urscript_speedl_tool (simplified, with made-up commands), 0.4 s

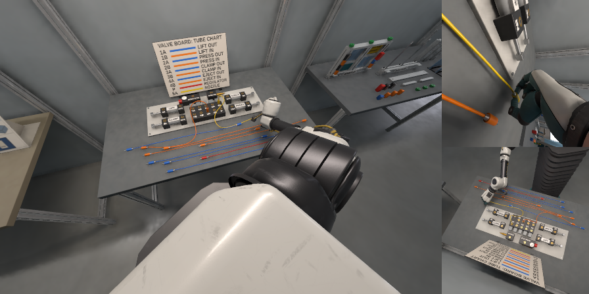R 317 676 634, 60 79 15, -24 0 97, 3, tips 18 34 106, 19 58 108, 7 44 64, -10 42 57, -22 41 52. Base. Head -45 60. Camera 695, 0 87 50, 100 0 0

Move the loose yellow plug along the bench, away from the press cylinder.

speedl(in_tool([-0.120, 0.030, 0.126, 0.02, 0.01, 0.01]), a=5)
rq_move(255)
set_thumb([0.002, 0.005, 0.000])
set_index([0.001, -0.003, -0.001])
set_middle([0.000, 0.000, 0.000])
set_ring([0.000, 0.000, 0.000])
set_little([-0.001, 0.001, -0.001])
set_base([0.000, 0.000, 0.000])
set_head([0.00, 0.00])
